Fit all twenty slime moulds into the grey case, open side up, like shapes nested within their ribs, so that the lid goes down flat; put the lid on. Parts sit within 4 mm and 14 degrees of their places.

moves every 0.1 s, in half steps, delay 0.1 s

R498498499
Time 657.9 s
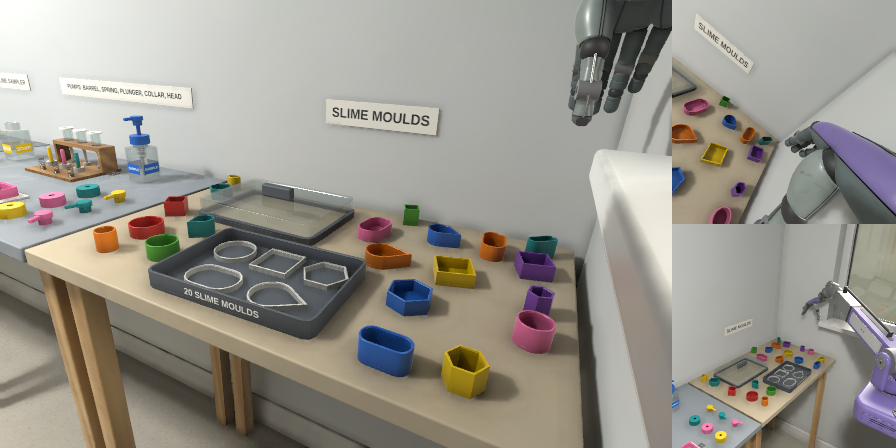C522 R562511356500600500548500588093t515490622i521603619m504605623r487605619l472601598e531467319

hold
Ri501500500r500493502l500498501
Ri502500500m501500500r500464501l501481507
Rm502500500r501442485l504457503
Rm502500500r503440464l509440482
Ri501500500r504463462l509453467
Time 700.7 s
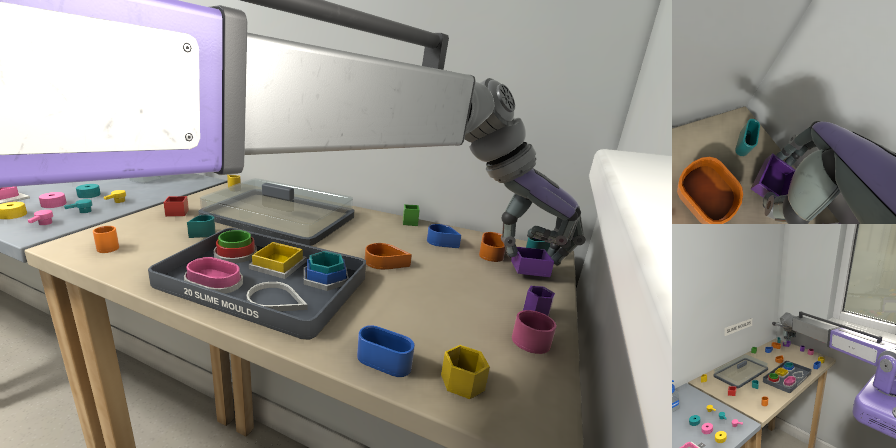C522 R577565390500600500598500480043t515516622i524573623m506575623r491531578l482532570e531513374

R396438495500506500500t501509499r500499496l502499496
R376464494500508500500r500499496
R365486495500510503500t501508499m500497500r500499496l501499496
R361494496500510503500r500499496
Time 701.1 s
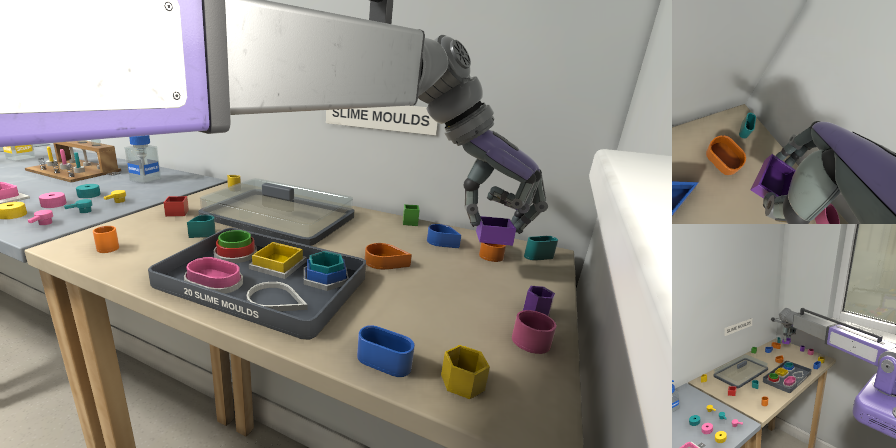C522 R558554389501600500597499475042t515516622i524572623m506573623r492530573l484530564e514503374

R362498495499508502500
R362500495499508502500t501507499r500499496l500501499
R361500493499510502500t501506499m500498499r500500497
R362500495500510503500i499496500l500501501
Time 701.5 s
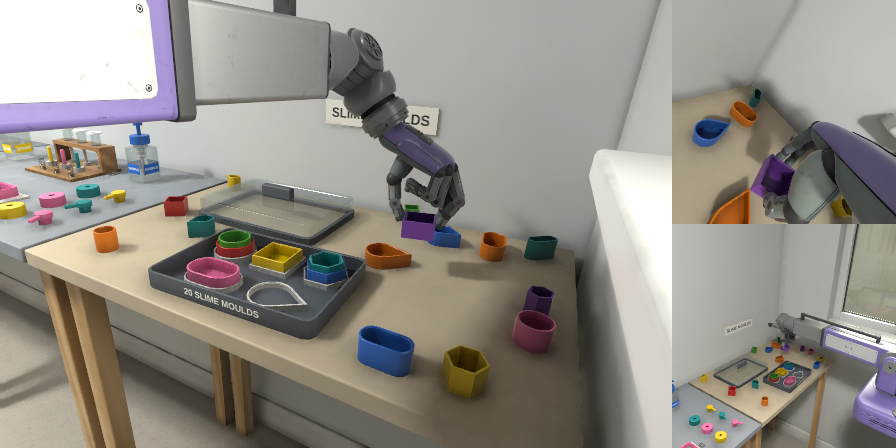C522 R530553389501600500595499469042t515516622i524572623m506573623r492529570l484530561e488503373

R362500495500510503500t501505499r500501499
R364502496499508502500t502507499
R369516496499508502500t501506500l500500502
R380530495500508503500t501504500m500499500r499500500l500500503
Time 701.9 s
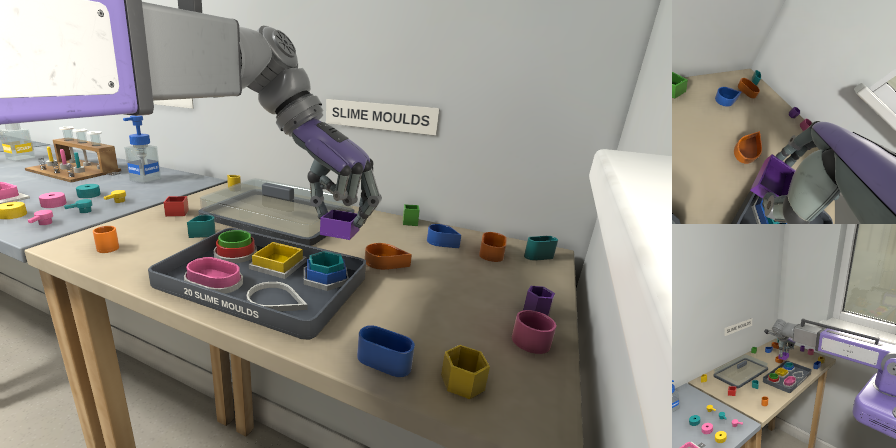C522 R501553388501600500593499463042t516516622i524572623m507573623r492529569l483531561e464503372

R410534497500506503500r500500501
R444528497500504503500t500503499r500501502l500501504
R473516498i500497499r500501502
Rr500501502l500501504
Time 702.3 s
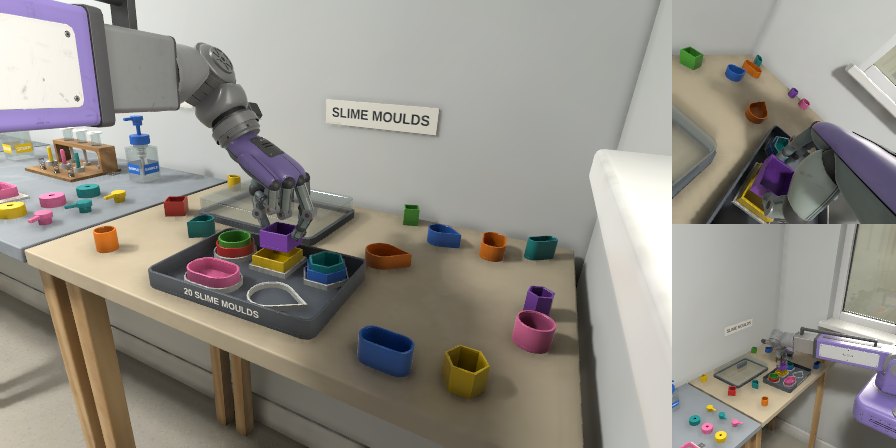C522 R482559387500600500591500459043t516515622i524572623m507573623r492530571l483531563e448508371

R498500499500500500500t500502500r500500502
R501500498t500506500i499496500m500498500
Rt500510499i499495500r500499497l501500499
R504500498500502500500m500497499r500499496l501500496
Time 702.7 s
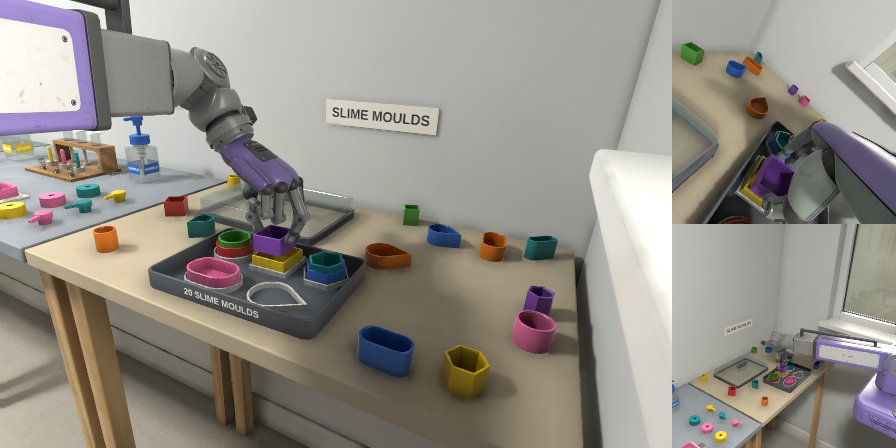C522 R481560387500600500591500458043t516515622i524572623m507573623r492530574l482532567e447508371

R505502497500506500500t501508498i500494499r500499496
R507504495t501506499r500499496
R504504495t501505499i500495499m500498499r500500498
R501508498t501505500m500498500r499500500l501500502
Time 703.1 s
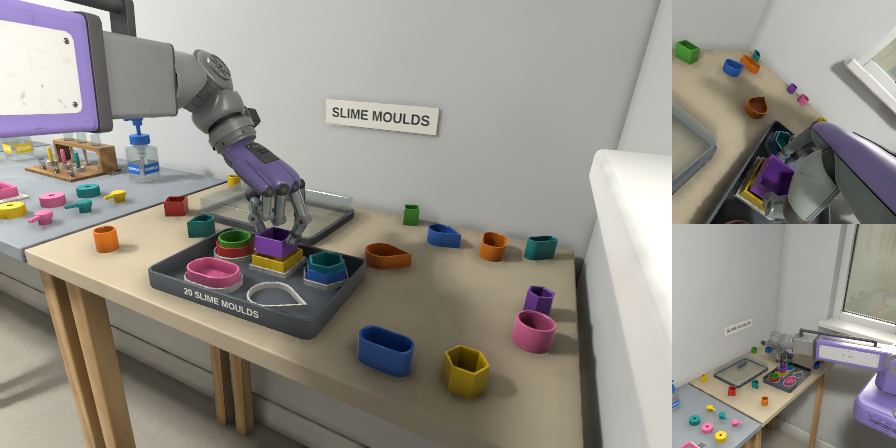C522 R482561387500600500590500456042t515515622i524572623m507573623r492529570l483531563e448509372

R500514500t501506499
R501518498t500503500i499498500m500499500l500500501
R501518498t500501500i500501500m500500499r501500499l500500499
R500514497t500499500m500501500
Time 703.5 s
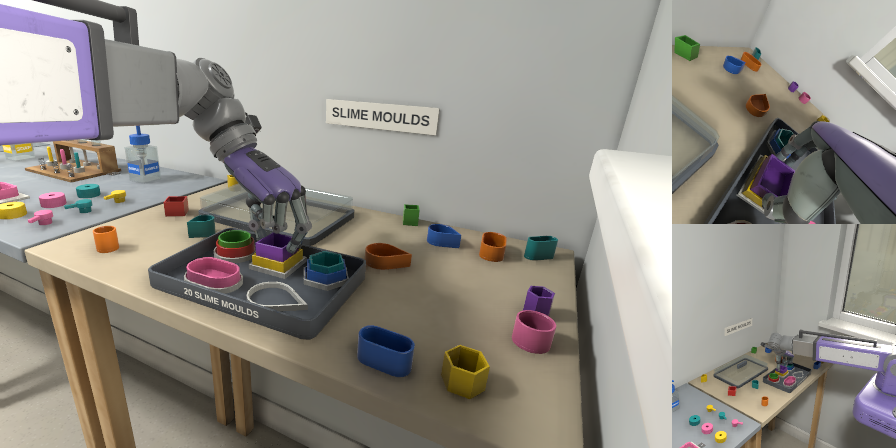C522 R482564387500600500590500456042t516515622i524572623m507573623r492529571l482531563e448511372

R500508497i500501500m500501500
Rt500499500i500501500m500501500r500500499
Rt500499500i500501500m500502500
Rt500496500i500504500m500504500
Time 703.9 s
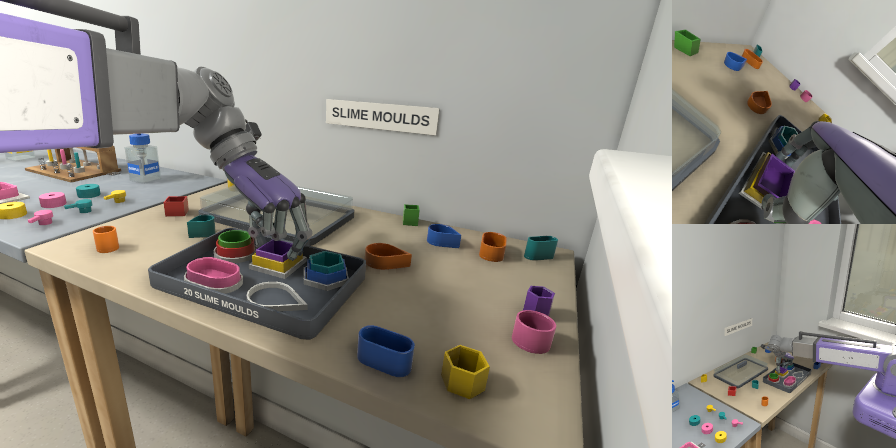C522 R482566387500600500590500456045t516514622i524573623m507574623r493529570l482531562e448513372

Rt500496500
Rt500498500m500503500r500500501l500500501
Rt500502500i500504500m500502500r499501503l500500504
Rt499504500m500502500r499502504l500500505
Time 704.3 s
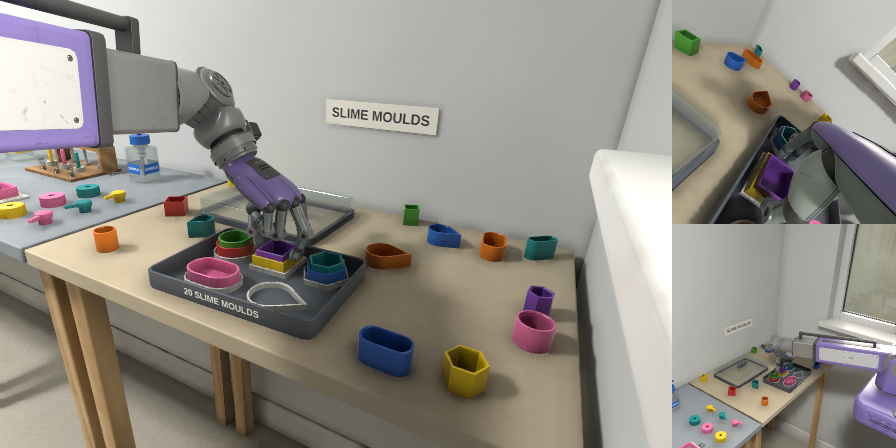C522 R482566387500600500590500456053t516510622i524577623m507578623r493529570l482531562e448513372

R501500498t499504500r499502504l500500505
R503500500r499501503l500501504
hold
Rt500502500r500500501l500501502
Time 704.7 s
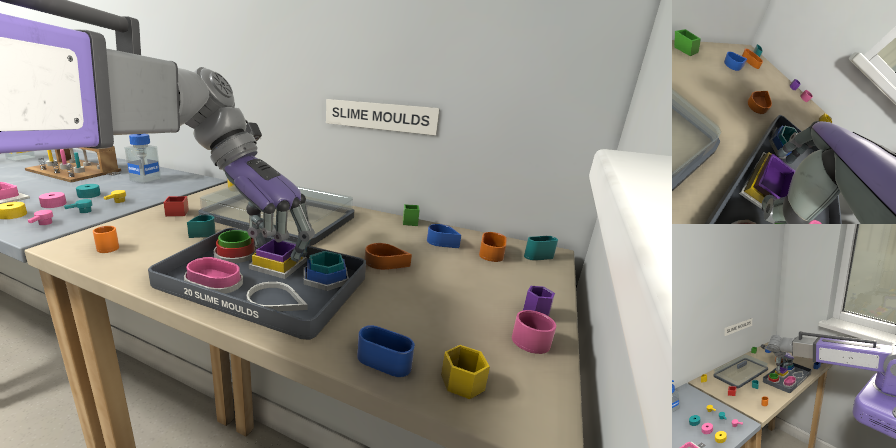C522 R482566387500600500590500456052t515513622i524580623m507580623r491531576l482531568e448513372

Rr500500501
Rt501503499
R501496498
R503482497
R505468494500502500500t501500500i499499500m499499500l501501501
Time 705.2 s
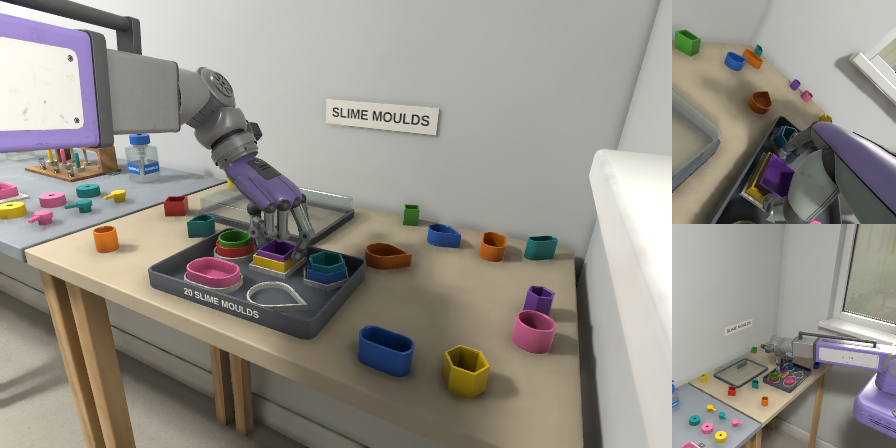C522 R482566387500600500590500456050t515515622i524580623m507580623r491532577l481532569e449513372

R520466477500506500500t500503500i499498500m499498500l501500500
R538472459500510500500t500506500i499496500m500496500r500499496l501499497
R563484433500518500500t499499500i500499500m501500500r500499500l500500501
R580494413500524500500t500498500i500501500m500501500r500500501
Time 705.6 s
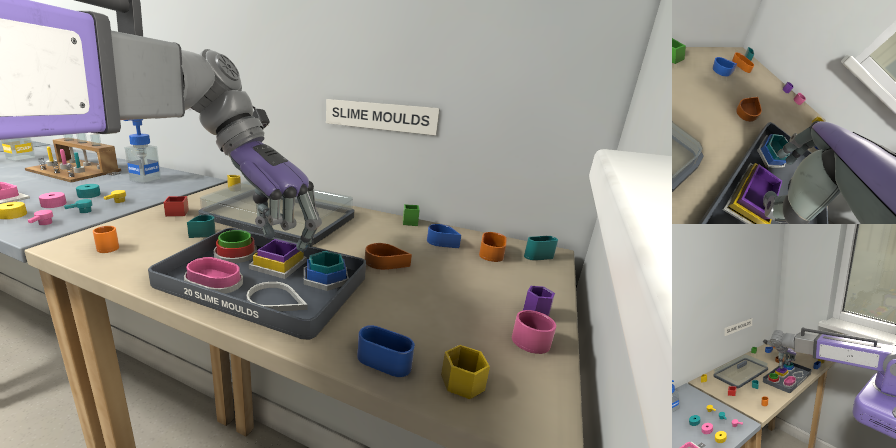C522 R486560383500600500588500452045t515518621i523578623m506578623r491531577l482532569e452508369

R592498399500528500500
R596498398500528500500
R597500396500528500500
R596500398498528499500
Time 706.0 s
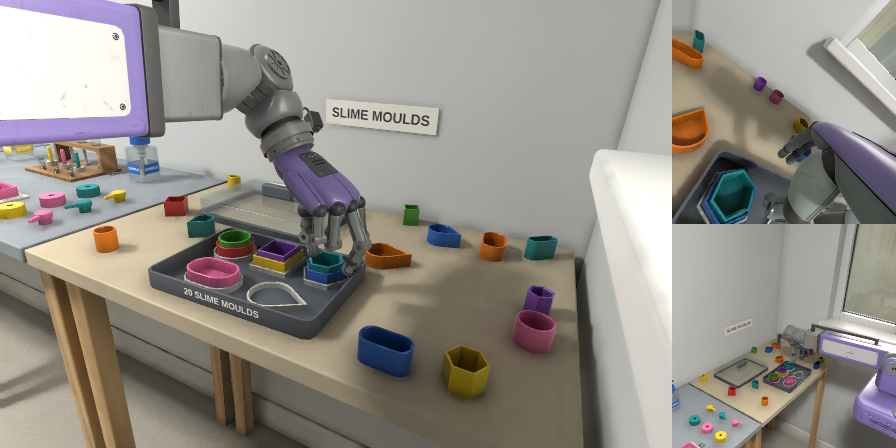C522 R504559364500600501578501437047t515516621i523579623m506579623r491531578l481532570e468507356

R594500396498528499500
R593500398498528499500
R585502407498526499500
R576504421498522499500
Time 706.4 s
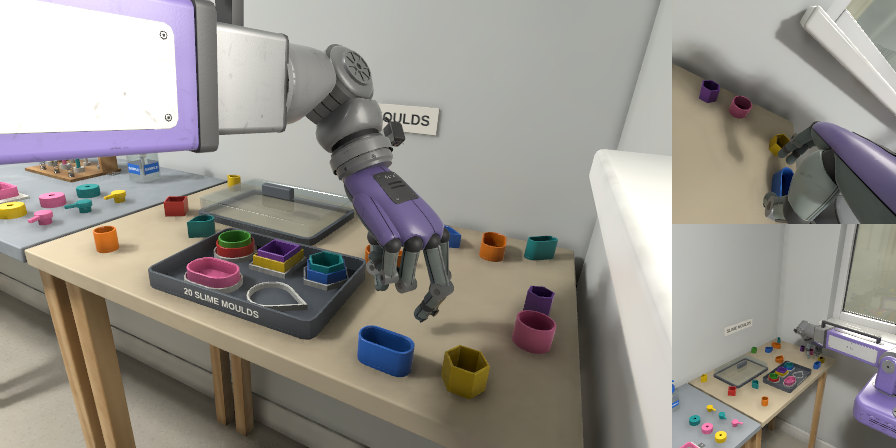C522 R524560343499600501564501423048t515516621i523579623m506579623r491531578l481532570e487507343

R551512447498514499500
R529518469498508499500
R510514488
hold
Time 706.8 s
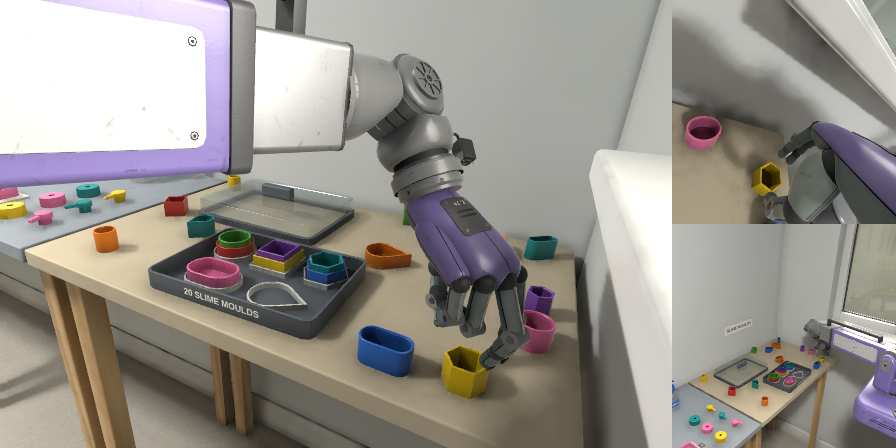C522 R535562331499600500555501416048t515516621i523579623m506579623r491531578l481532570e498509335

R500500500
hold
hold
R500508500
R500516500500502500500i500499500m500498500
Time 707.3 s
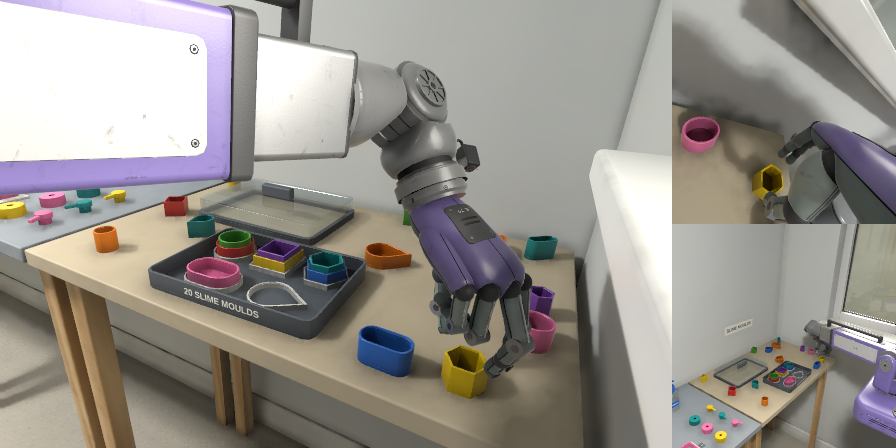C522 R535563331500600500554500416048t515516621i523579623m506579623r491531578l481532570e499510335

R500522500t500504500i500496500m500495500
R498522499
R498514499i500495500m500495500
R500506500i500494500m500496500
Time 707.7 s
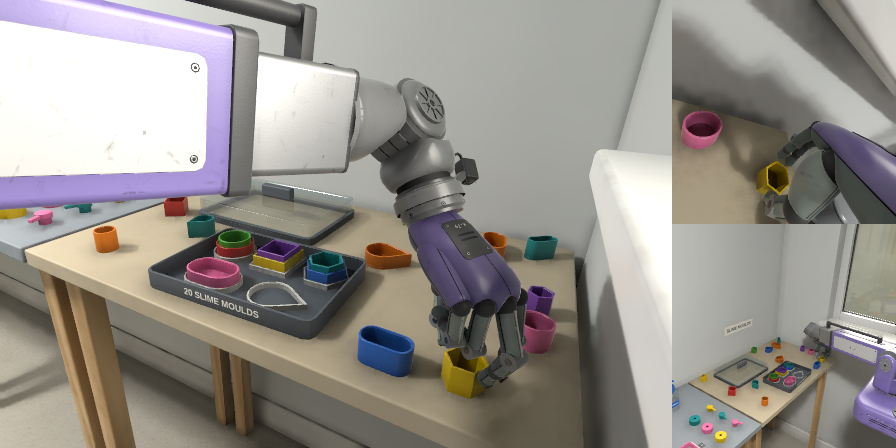C522 R535567331500600500553500416042t515519622i523576623m506575623r491531578l481532570e499514336

Rt500502500
R500498500t500503500m500498500
R497482500t500504500
R492464509t500502500i500497500r500500499
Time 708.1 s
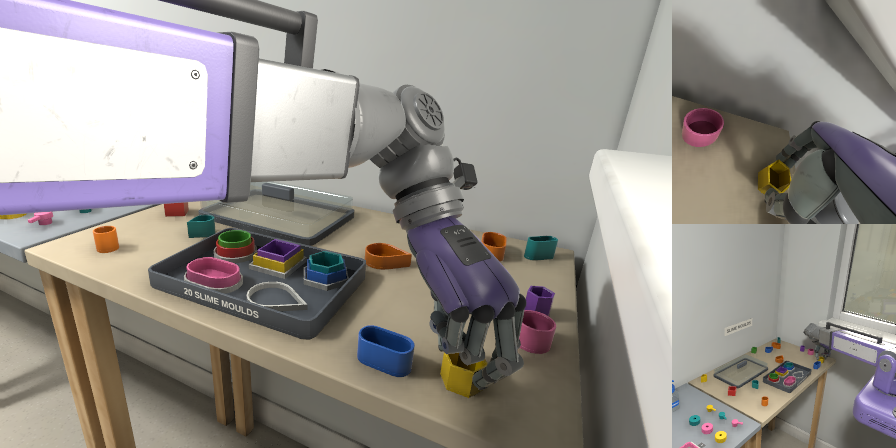C522 R535568331500600500554500416036t515520622i523571623m506571623r491531578l481532570e499514336

R475446532500498500500t500506499i500494499m500496499r500499496l501500497
R456440557500496500500l502499496
R435458584500496500500t500508498i500494499m500495499r500499496
R424482601500496500500r500499496l502500496
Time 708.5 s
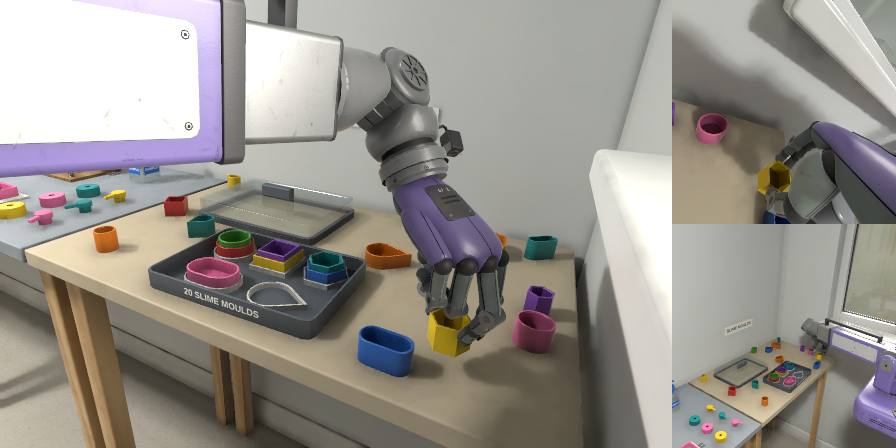C522 R531558337500600500555500416034t515521622i524569623m506570623r491531576l482532568e495507341

R419496610500494500500t501509498r500499496l501500496
R418500611502494501500r500499496l501500496
R419500610502494501500t501508499r500499496l501500496
R422500607502494501500r500499496
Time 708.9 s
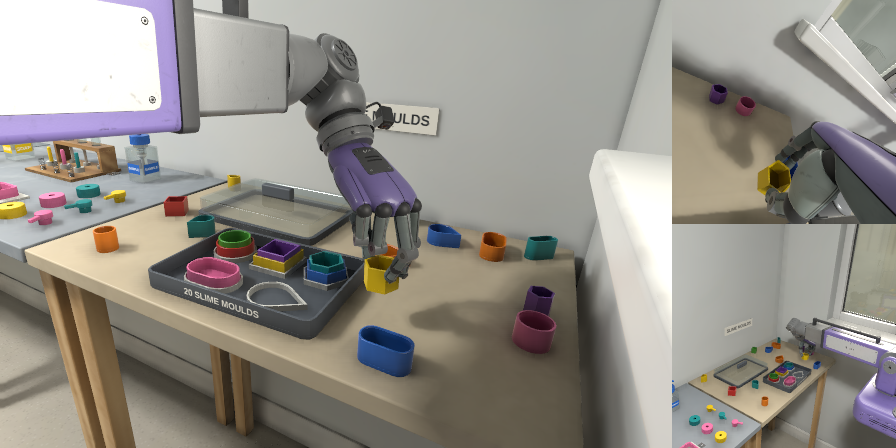C522 R514556359501600500558499418033t515521622i524569623m506570623r492530572l483531562e481505359

R438500584r500499496
R455500559502498501500
R474506533
R490512512
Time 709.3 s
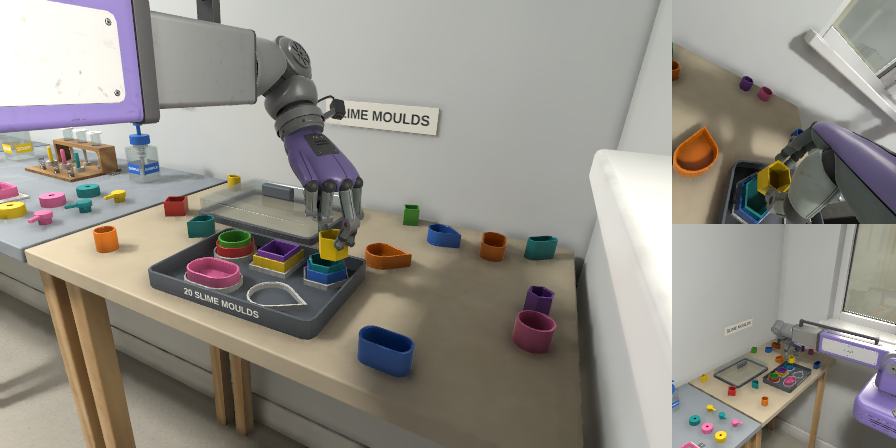C522 R501556377501600500560499420033t515521622i524569623m506570623r492529568l483531559e470505375

hold
R501502498
hold
Rt502508498m500497499r500501498
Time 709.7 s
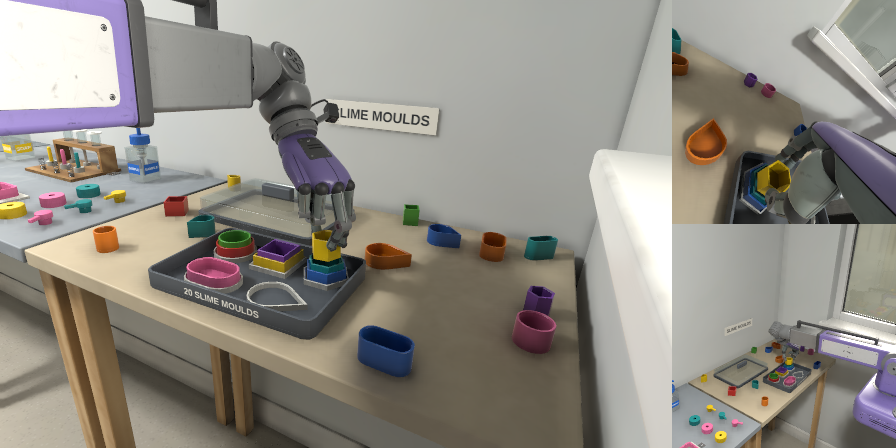C522 R500558379500600500560500420033t515521622i524569623m506570623r492528568l483531559e469506376

hold
R501498498497500503500
R501500498492500503500
R503508500490500502500
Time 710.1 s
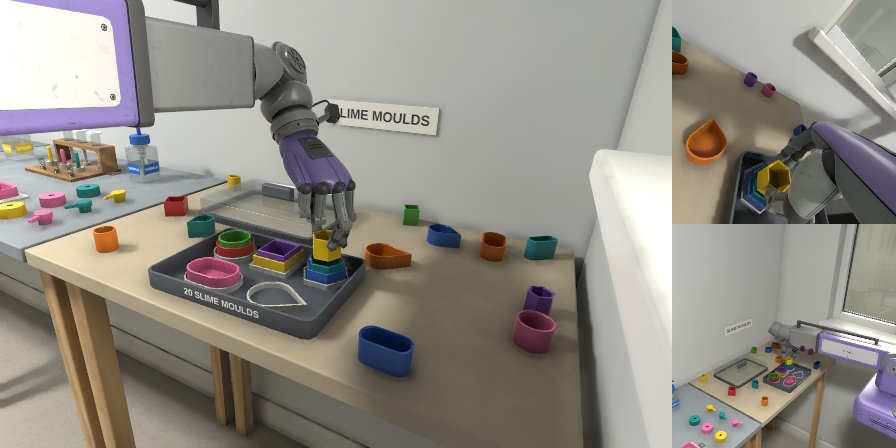C522 R500558379499600499560499420033t516521622i524569623m506569623r492529567l483531559e470506376

R501518498t501509498i499495499r500500497
R500524497t501504500i499498500m500498500r500500499
R500526497t500499500i501500500m500499500r500500501
R500520497i501500500m500501500r500500501
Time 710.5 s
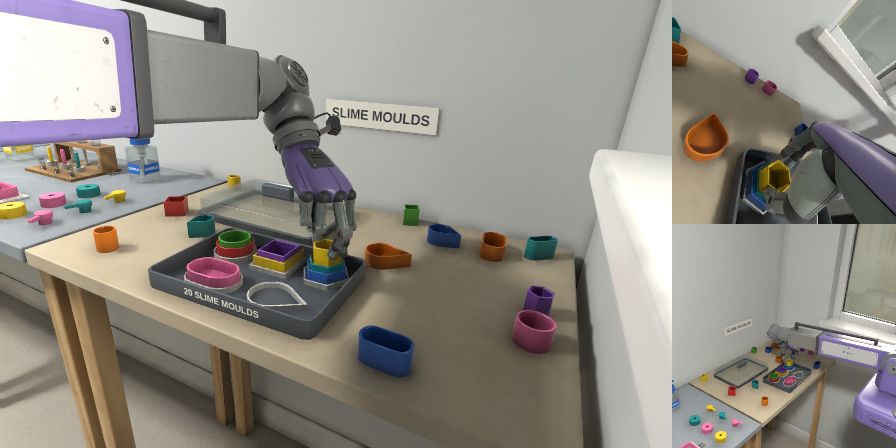C522 R500562379499600495560497420034t516520622i524570623m506570623r492529567l483531559e470510379

R500510497i500501500
R500504497t500499500m500502500r500500499
Ri500502500
Rt500497500i500503500m500503500
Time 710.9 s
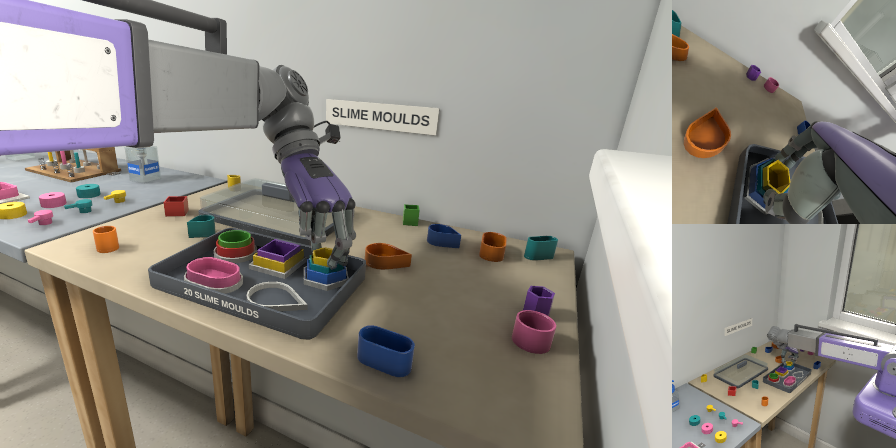C522 R500564379499600495560497420037t516519622i524571623m506571623r492529568l483531559e470512378

R501498498t500496500
Rt500498500
R501496498t499500500i500503500m500502500r499500503l499500505
R500484497503500503500t499498500i500506500m500506500
R501470496505500504500t499497500i500507500m500507500r500501503
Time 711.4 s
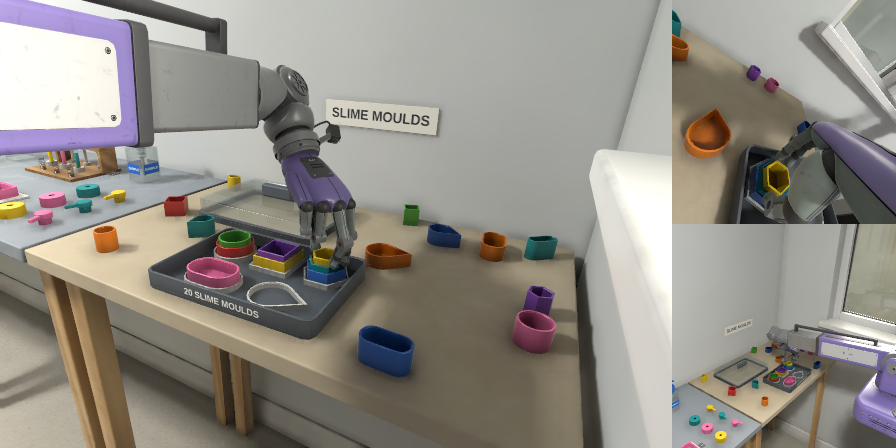C522 R500564379499600495560497420043t516516622i524574623m507574623r492529569l483531560e470512378

R504470495505500504500t500498500r500501503l500500505
R511480494r500501503l500500505
R534492482501502498500r500501503
R563496467501504498500r500501503l500501502
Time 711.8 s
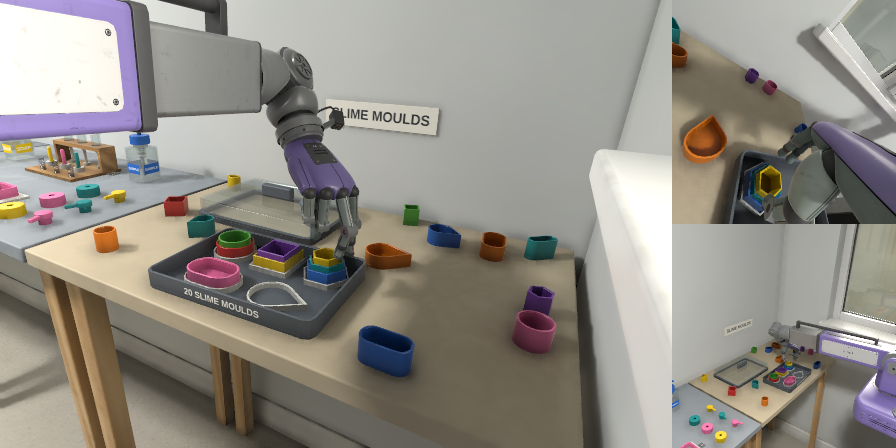C522 R501559378496600498560500420052t515514622i524581623m507581623r492530574l482531566e472507377

R591498452501506498500r500501503l500501502
R609498444503508497500l500501502
R619500439501506496500l500501502
R620498437501506496500
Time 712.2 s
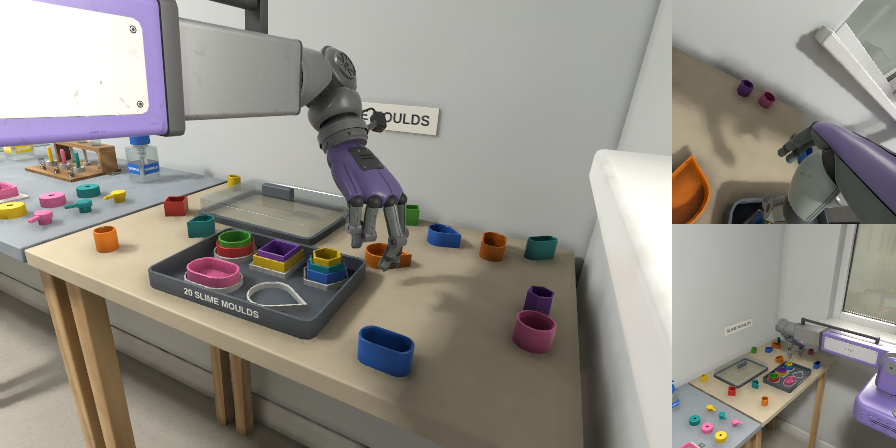C522 R518559370497600499557501418052t515514622i524581623m507581623r492531578l482532569e487507370

R620498437501506496500
R619498436
R612502441500504497500
R602506446
